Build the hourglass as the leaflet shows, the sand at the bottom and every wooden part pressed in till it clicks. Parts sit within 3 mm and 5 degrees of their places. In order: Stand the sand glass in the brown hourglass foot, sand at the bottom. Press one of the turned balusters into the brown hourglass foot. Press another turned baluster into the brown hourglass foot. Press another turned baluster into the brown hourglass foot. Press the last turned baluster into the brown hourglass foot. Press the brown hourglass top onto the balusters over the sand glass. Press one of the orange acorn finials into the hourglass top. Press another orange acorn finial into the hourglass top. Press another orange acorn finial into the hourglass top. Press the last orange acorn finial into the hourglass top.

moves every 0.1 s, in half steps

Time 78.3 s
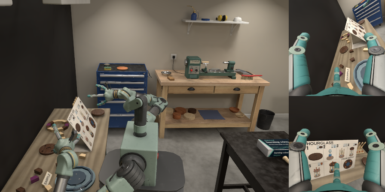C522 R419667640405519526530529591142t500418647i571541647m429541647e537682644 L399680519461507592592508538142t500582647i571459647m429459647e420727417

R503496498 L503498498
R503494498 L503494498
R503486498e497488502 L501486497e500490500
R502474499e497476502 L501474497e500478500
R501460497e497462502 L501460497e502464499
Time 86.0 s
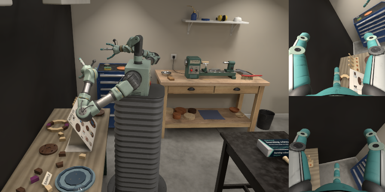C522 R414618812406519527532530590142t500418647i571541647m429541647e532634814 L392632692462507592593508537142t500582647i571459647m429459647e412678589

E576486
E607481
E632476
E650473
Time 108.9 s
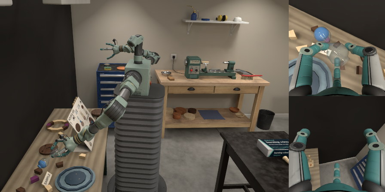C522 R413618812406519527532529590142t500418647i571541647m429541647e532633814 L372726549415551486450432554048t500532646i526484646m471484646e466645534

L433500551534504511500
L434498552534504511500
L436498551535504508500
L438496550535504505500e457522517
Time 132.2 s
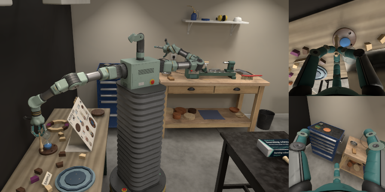C522 R553618857462519591590529531142t500418647i571541647m429541647e629633767 L329726601500600500465500594008t500510645i511494645m488493645e388633617

hold
Lt500476484i470517475m530517476
Lt500491496i488507494m512507494
L504498500t500501500i501500500m499500500
Lt500502500i501499500m499499500
L504496500t500503499i502499499m498499499
L502482500t500503499i502498499m497498499
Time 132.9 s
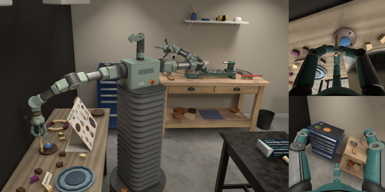C522 R553618857462519591590529531142t500418647i571541647m429541647e629633767 L329726601500600500465500594014t500513645i514492646m486492645e388633617

L502466504t500515500i511493500m488493500
L504446520502498506500t500521502i518489501m483490502e530470474
L506434542504494512500i515491502m486492502e542456466
L506426562508492518500t500510501i509495501e556448462
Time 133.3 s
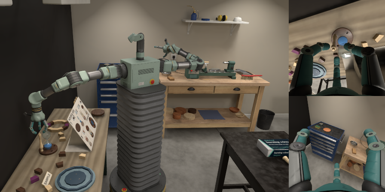C522 R553618857463519591590529531142t500418647i571541647m429541647e629633767 L329718604497600501464498593048t500532646i528484646m473484646e393628613

L506428578508490522500m496498500e556448466
L506428588510488524500
L508430594510486524500
L506436596512486522500
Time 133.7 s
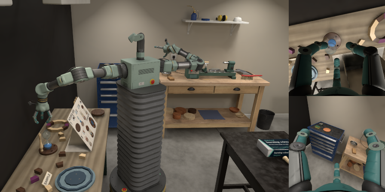C522 R553618857463519591590529531142t500418647i571541647m429541647e629633767 L329706619483598505459488590055t500535647i531482647m469482646e403619607

L506442598514486522500
L504448600516486518500e524486490
L504456602516484516500e514494494
L502470606516482512500e496502502
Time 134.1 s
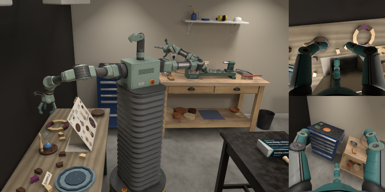C522 R553618858463519591590529531142t500418647i571541647m429541647e629633767 L330696637470595511453476585056t500535647i531482647m469482646e407615606

L502482608516482510500e486508506
L500492612518482504500
L498500614518482500500
L496510616518480496500
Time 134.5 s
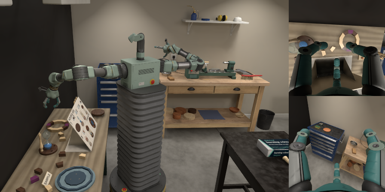C522 R553618858463519591590529531142t500418647i571541647m429541647e629633767 L329694657465592517445466576056t500535647i531482647m469482646e403617608

L496520616518480494500
L500528616516480490500
L504532614514480488500
L508532616510482486500
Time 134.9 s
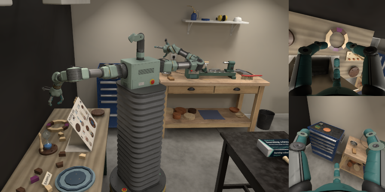C522 R553618858462519591590529531142t500418647i571541647m429541647e629633767 L329699679468592521434462565056t500535647i531482647m469482646e391622615

L512530616508482486500
L518528616504482484500
L524528614500484484500
L530526612496484482500
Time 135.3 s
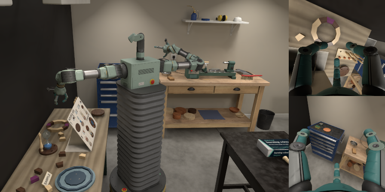C522 R553618858463519591590529531142t500418647i571541647m429541647e629633767 L332705700475594521424467556056t500535647i531482647m469482646e378629628

L534526612492486482500
L538524612490486480500
L542524612488486480500
L544524610486486480500e450546622
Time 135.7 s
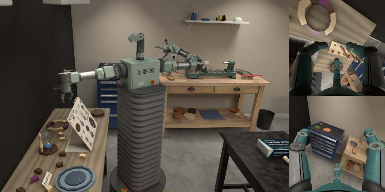C522 R553618858463519591590529531142t500418647i571541647m429541647e629633767 L338710720485598513416480550056t500535647i531482647m469482646e367639646

L544524608484488480500e456536632
L540522604484488482500e466532630
L538522596486490484500e476528622
L530522570490492488500e488528590
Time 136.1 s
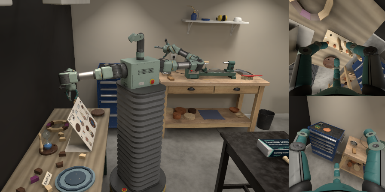C522 R553618858463519591590529531142t500418647i571541647m429541647e629633766 L346715739496600503411495544056t500535647i531482647m469482646e360645669

L520522544494494492500e494518562
L510514518e498512530
hold
hold
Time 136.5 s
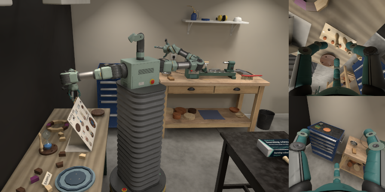C522 R553618858462519591590530531142t500418647i571541647m429541647e629634766 L349718745500600500409500542056t500535647i531482647m469482646e360648676

L500498498
hold
L500502500t500496500i496502500m503502500
L502514500t500488500i490506500m510506500
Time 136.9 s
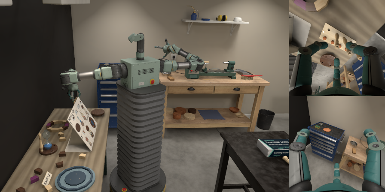C522 R553618858462519591590529531142t500418647i571541647m429541647e629634766 L349718745500600500409500542055t500535647i530482647m469482646e360648676

L502528500t500488500i490506500
L500538498t500488500i489506500m510506500
L500538498t500488500i489506500m510506500
L500524498500500500500t500490500i490506500m510506500
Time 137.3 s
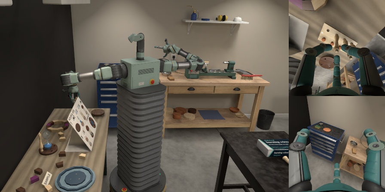C522 R553618858462519591590529531142t500418647i571541647m429541647e629634766 L349724745500600500409500542027t500520647i518489647m480489647e360651677

Lt500495500i495503500m506503500
L500500498t500497500i496502500m504503500
Lt500496498i495503497m504502498
Lt500490495i487508492m512507493
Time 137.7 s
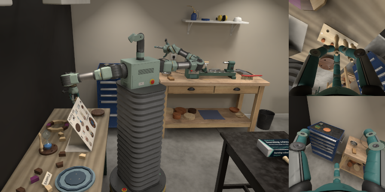C522 R553618858462519591590529531142t500418647i571541647m429541647e629634766 L348726745500600500409500542014t500514647i513492647m486492647e360651677

Lt500486492i482511488m517510489
Lt500488494i484509491m515509491
Lt500487494i483510490m517509490
Lt500486492i482511488m519510488
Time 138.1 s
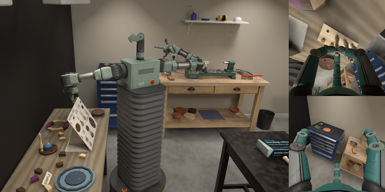C522 R553618858463519591590529531142t500418647i571541647m429541647e629634766 L348726745500600500409500542010t500512646i511493646m487493646e360651677

hold
Lt500487493i483510489m517509489
Lm517509490
hold
hold
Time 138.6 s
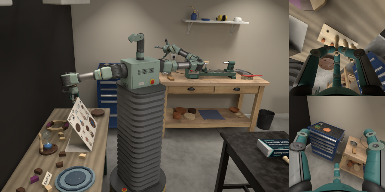C522 R553618858462519591590529531142t500418647i571541647m429541647e629634766 L348726745500600500409500542010t500512645i511493646m487493646e360651677

L502480494
L502462484500498500500
L498456450500492500500
L496464412500486500500t500488494i484509490
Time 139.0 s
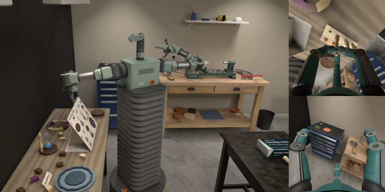C522 R553618858462519591590529531142t500418647i571541647m429541647e629634766 L348721740500600500408500540010t500512645i511493646m487493646e360649674

L496472382500482500500
L496476372500480500500
L496478368500478498500m516508491
L496482368500478498500
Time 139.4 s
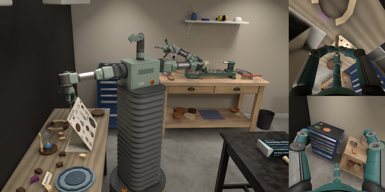C522 R553618857462518591590529531142t500418647i571541647m429541647e629634766 L347717718500600500404500528010t500512646i511493646m487493646e364643654

L496486368500480500500
L496488370500480500500t500489494i485509491
L498490368500480500500
L498490368500480498500
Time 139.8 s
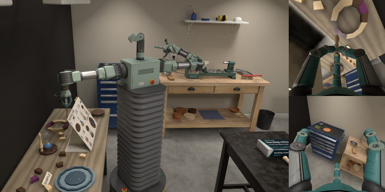C522 R553618858462519591590529531142t500418647i571541647m429541647e629633767 L346715694500600500401500515010t500512646i511493646m487493646e372634635

L498492366498480500500
L498492368498480500500e560456430
L498494368498480500500e564462432
L500496368500480500500
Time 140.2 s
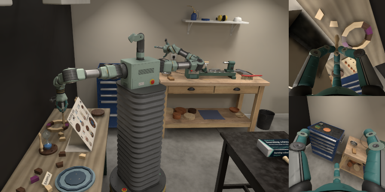C522 R553618858462519591590529531142t500418647i571541647m429541647e629633767 L346714673500600500400500504010t500512646i511493646m487493646e383626622

L500498368500480500500
L500498368500480500500
L502500368500478500500
L504500368500478500500e554484462
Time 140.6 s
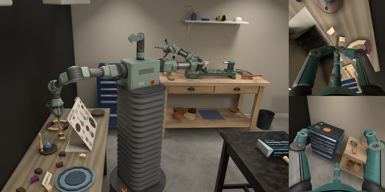C522 R553618858462519591590529531142t500418647i571541647m429541647e629633767 L345714649500600500400500492010t500512646i511493646m487493646e394620613

L506504368500480500500e552494464
L508506368500480500500e548500468
L510508368498480500500e540502474
L512510370498480500500e538508476
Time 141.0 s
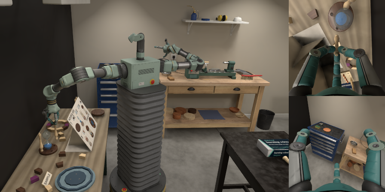C522 R553618857462519591590529531142t500418647i571541647m429541647e629633767 L347716623500600500403500477010t500512646i511493646m487493646e403619607

L512510376498480500500
L510512384500482502500
L498514414500486502500
L486514446
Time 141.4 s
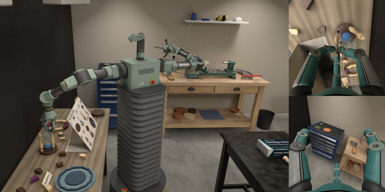C522 R553618857462518591590529531142t500418647i571541647m429541647e629633767 L347719604500600500406500467010t500512646i511493646m487493646e407622604

L484510478498496500500
hold
hold
hold
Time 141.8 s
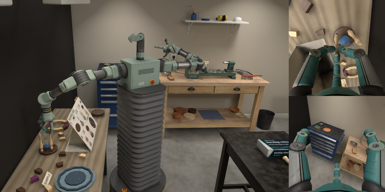C522 R553618857462519591590529531142t500418647i571541647m429541647e629633767 L345720602500600500406500466010t500512646i511493646m487493646e405624605

hold
hold
hold
hold
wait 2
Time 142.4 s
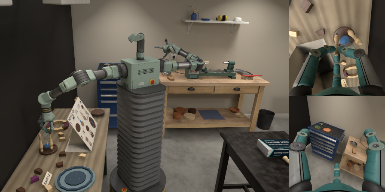C522 R553618857462519591590529531142t500418647i571541647m429541647e629633767 L346720602500600499406500466010t500512646i511493646m487493646e405624605

L500506498
L498514494
L498518496
L498516498
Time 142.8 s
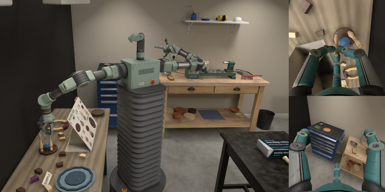C522 R553618857462519591590529531142t500418647i571541647m429541647e629633767 L345723601500600500406500466010t500512646i511493646m487493646e404626605

L500514500
L502512500i485508491m516507491
hold
L502502500
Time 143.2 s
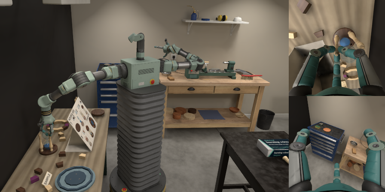C522 R553618857462519591590529531142t500418647i571541647m429541647e629633767 L345725601500600500406500466010t500512646i511493646m488493646e404627606

hold
hold
hold
L500504500t499486492i481510488m520509488
L500512500t499477486i471516478m529515478
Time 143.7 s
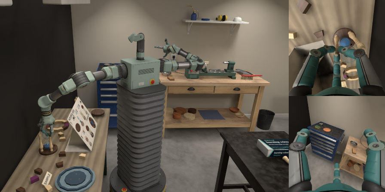C522 R553618857462519591590529531142t500418647i571541647m429541647e629633767 L345726601500600500406500466010t500512645i511493646m488493645e404627606

L502518500t499475483i469517473m532517474
L502522500i468518473m532517474
L502526498i468518473
L502532498t500474482i467520470m533519471
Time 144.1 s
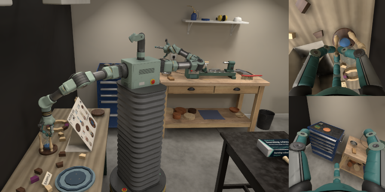C522 R554618858462519591590530531142t500418647i571541647m429541647e629633767 L345726601499600499406499466009t500511644i510493645m488493645e403629606

Lt500472480i465521467m535520469
Lt500470478i463522464m537521466
L500530498t500468476i462522461m538522463
Lt500467475i461522460m539522462
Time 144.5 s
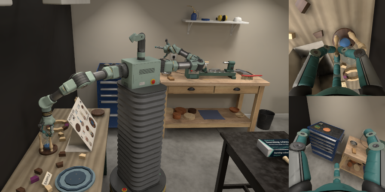C522 R554618858462519591590530531142t500418647i571541647m429541647e629633767 L345727601499600499406499466008t500511644i510494644m488494644e402629606

Li461523459m539522461
L500528498t500467474i461523458m540522460
L500518498
L500506498
L500500498
L502494498e512496494
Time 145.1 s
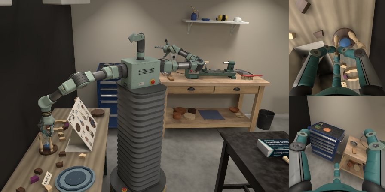C522 R553618858462519591590529531142t500418647i571541647m429541647e629633767 L345726601500600499406500466008t500511644i510494644m488493644e403628606

hold
hold
L502494500
hold
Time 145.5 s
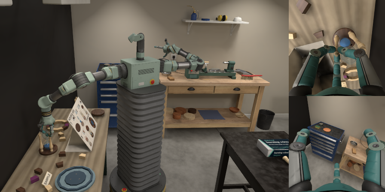C522 R553618857462519591590529531142t500418647i571541647m429541647e629633767 L345726601500600499406500466008t500511644i510494645m488493644e404628605

hold
hold
L500498500t500482489i476514483m523513484
Lt500501500i499500500m501500500
Lt500501500i501500500m499500500
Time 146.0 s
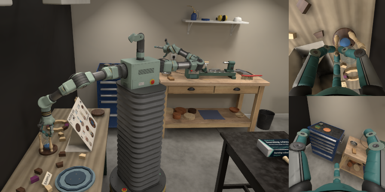C522 R553618857462519591590529531142t500418647i571541647m429541647e629633767 L345726601500600499406500466011t500513645i512493646m487493645e404628605

L502496502t500502500i502499500m498499500
L502482502t500503499i502499499m498499499
L500464506502500500500t500509500i507495500m493496500
L498450528504502506500t500519501i517490500m485491501
